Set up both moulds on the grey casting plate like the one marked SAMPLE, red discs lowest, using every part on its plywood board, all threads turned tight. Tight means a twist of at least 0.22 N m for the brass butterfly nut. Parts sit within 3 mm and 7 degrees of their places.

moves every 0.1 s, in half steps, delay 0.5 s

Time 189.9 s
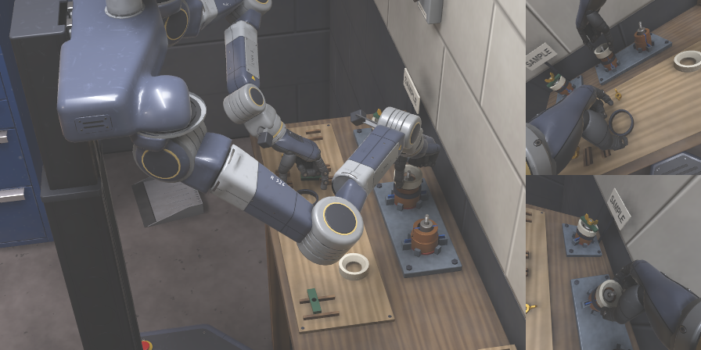C540 R566800610496600503556500583036t515512624i515581625m506545563r490542556l478541551e518752517 L510811614502598481401500486047t515496624i515411625m507456574r490460566l478461560e481743696

R499506499 L499514499t500496500i500505500
R499506499 L499508499t500489500i500511500
R497504500 Lt500495500i500505500l501500499
Lt500499500i500502500l501500500
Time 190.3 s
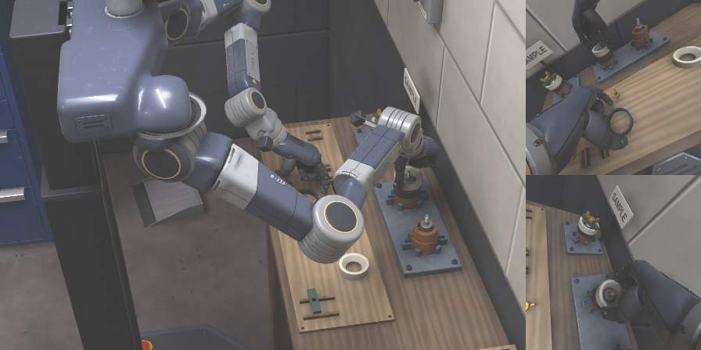C540 R566802610496600501555501583036t515512624i515581625m506545563r490542556l478541551e518752517 L511815614502598481401500488047t515496624i515411625m507456574r490460566l478461560e480745696

Lt500498500i500504500
Lt501490499i501511499m500500498r500499498l500499498
Lt501484498i501517498m500500497r500500497l500500497
Lt501483498i501517498m500500497l501500497
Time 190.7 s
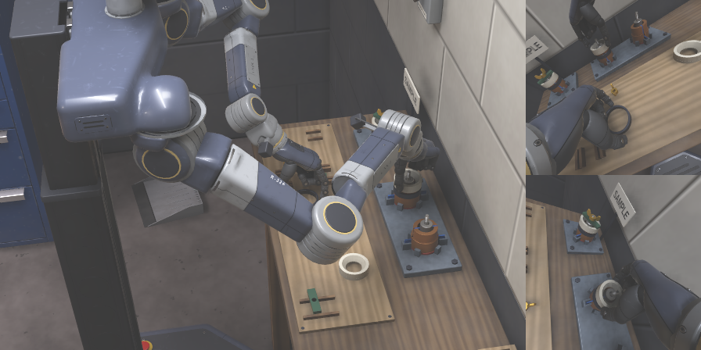C540 R566804610496600501555501583036t515512624i515581625m506545563r490542556l478541551e518752518 L511818614502598481401500488038t515490624i515418625m507456574r490460566l478461560e479746696

Lt501482498i502519498m500500497r500500497l501500497
Lt501482498m500500497r500500497
Lm500500497l500500498
Lm500500497r500500497l500500498
hold
